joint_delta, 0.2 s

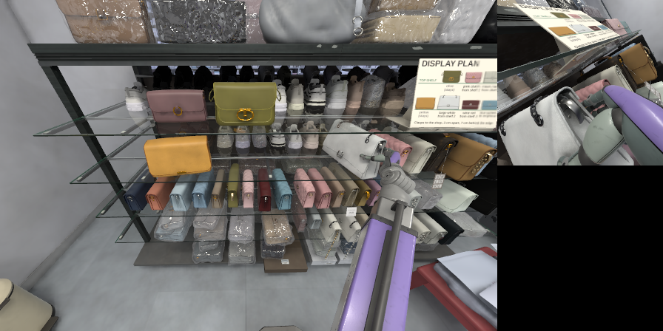R joints 39 107 53 31 -24 43, 661 -396 999, 96 15 -22, 20 -96 20, 84, tips 15 -2 122, 21 97 121, 4 97 123, -12 98 120, -28 97 101. Torso joints 347. Base. Head -2 33. Camera 45 167 1347, 84 -3 -55, -3 -100 0

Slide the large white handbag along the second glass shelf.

R495499504492503508501t500500500i500500501m500499500r500501500l500501500 B500500500 E500500
